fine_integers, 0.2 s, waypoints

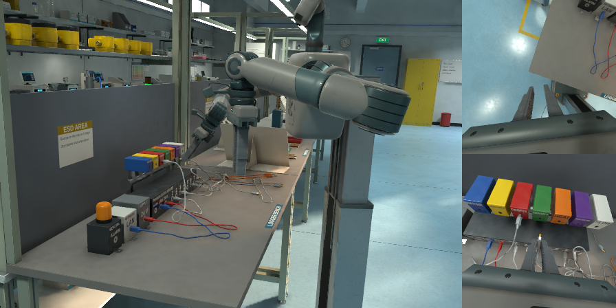R 530 -268 1003, 54 -17 -83, -30 -95 1, 13. L 334 497 1148, 0 0 -100, 20 -98 0, 27. Base. Camera 392 1532 1405, -3 -98 -21, -100 3 4
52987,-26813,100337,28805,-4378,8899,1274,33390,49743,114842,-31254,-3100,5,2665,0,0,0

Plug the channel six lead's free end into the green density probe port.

55005,-26999,100463,28844,-4308,9046,0,33379,49697,114865,-31242,-3098,1,2665,2,-20,-1
